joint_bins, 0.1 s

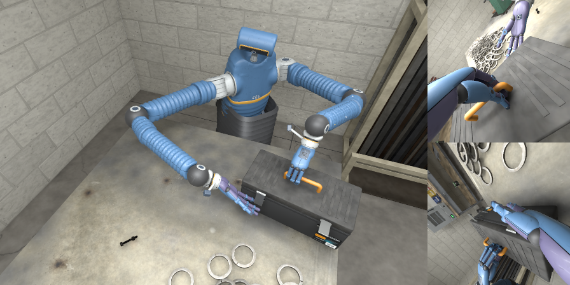R joints -51 104 63 99 157 -37 107, 794 -421 250, 47 81 34, 29 22 -93, 55, tips 78 101 99, 37 164 107, 6 177 111, -32 169 103. L joints 107 9 -76 80 84 -72 19, 774 -228 209, -1 0 -100, -58 81 1, 6, tips 13 -30 144, 23 -52 141, 6 -50 141, -10 -63 137. Torso joints 221. Camera 1225 -786 1086, -63 28 -72, 41 91 -1

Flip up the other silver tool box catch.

130 127 127 128 124 129 130 121 128 128 128 128 128 128 128 128 128 130 128 129 128 128 128 128 128 128 128 0 128 128 128 128 128 128 128 128 128 128 128 128 128
